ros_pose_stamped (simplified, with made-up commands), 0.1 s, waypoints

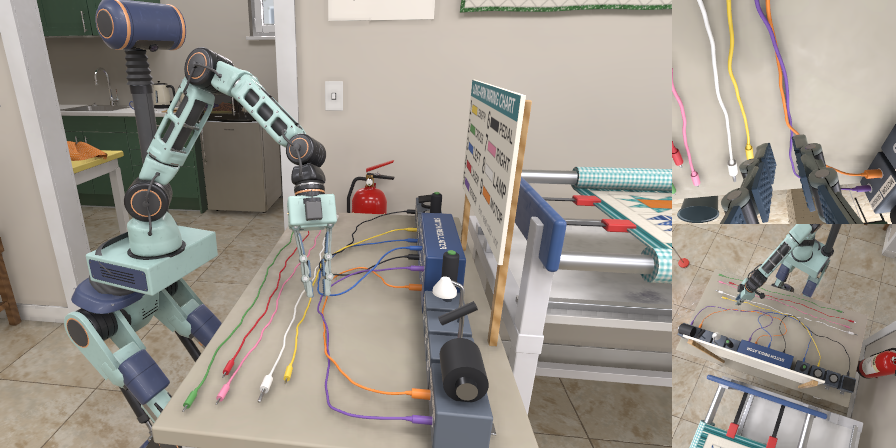R 571 -120 118, 27 -42 -87, 84 54 0, 21. Base. Camera 918 -838 548, -37 86 -35, 92 39 0
pose: {position: {x: 0.5709, y: -0.1198, z: 0.1182}, orientation: {x: 0.462, y: 0.849, z: -0.122, w: 0.227}}
gripper: {position: 0.0210}
base: {forward: 0.0000, left: 0.0000, turn_left: 0.000}

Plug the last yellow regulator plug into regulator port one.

pose: {position: {x: 0.5671, y: -0.2212, z: 0.0895}, orientation: {x: 0.549, y: 0.794, z: -0.147, w: 0.214}}
base: {forward: -0.0003, left: -0.0001, turn_left: 0.001}
